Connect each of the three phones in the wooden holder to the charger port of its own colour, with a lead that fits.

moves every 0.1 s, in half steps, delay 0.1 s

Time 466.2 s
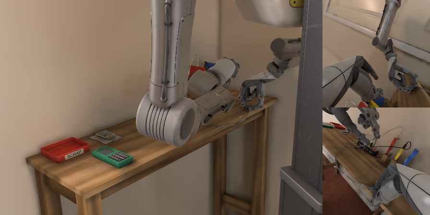C519 R573618569487598484409495541000t518538622i519561623m507547570r489545562e654543502 L552588556520554581442574465015t515472634i517427635m507453580r489457572e498572426

R498488498m500501501r500501500
R498472498r500500501 L498496498502502500500
R498454498498500500500 L498496500
R492448498492506506500 L500496500
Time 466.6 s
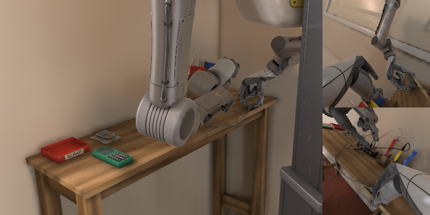C519 R573615569487598484409495541001t518538622i519562624m507548569r489546561e655542502 L552587556521554582442574466015t515472634i517427635m507453580r489457572e497572426

R486450496486514512500
R482462495482520513500
R480474495478522515500
R480482495475524517500
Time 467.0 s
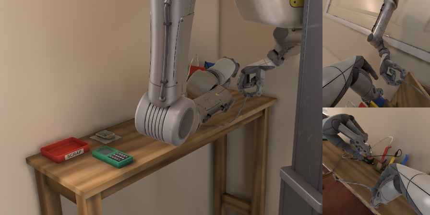C519 R571605568479595476414493550001t518538622i519562624m507549570r489546562e657541502 L552587556521554582442574466015t515472634i517427635m507453580r489457572e497572426

R480484493477524517500
R480482493477522517500
R480480493477522517500
R480482493478524515500
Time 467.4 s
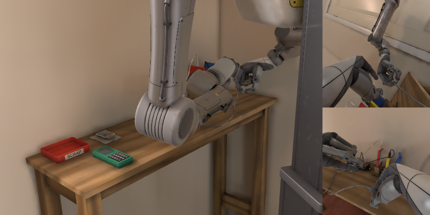C519 R566601567462586465425493565001t518538622i519562624m507549570r489546562e657543500 L552587556521554582442574466015t515472634i517427635m507453580r489457572e497572426

R480484493478524515500
R478484493479522517500
R478484491479522517500
R480484491479522515500e500512486
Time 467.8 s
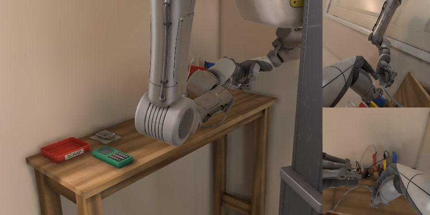C519 R561597566445573460438497578001t518538622i519562624m507549570r489546562e656546497 L552587556521554582442574466015t515472634i517427635m507453580r489457572e497572426

R482484491481520515500
R486488494486516512500
R490492494490512508500
R494494496494506504500
